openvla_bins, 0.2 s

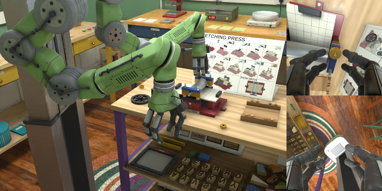R 65 115 951, 4 90 43, -81 29 -52, 48, tips 18 -32 146, 18 32 147, -18 32 146, -18 -32 147. L 285 -111 1544, 15 91 39, 35 -42 84, 36, tips 18 26 146, 18 -26 146, -18 -25 146, -18 25 146. Base. Camera 715, -4 -90 -43

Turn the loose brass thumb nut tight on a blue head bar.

128 128 128 128 128 128 97 128 128 128 128 128 128 128 128 128 128 128 128 129 126 134 125 51 90 72 128 128 128 128 128 128 128 128 128 128 128 128 128 128 128
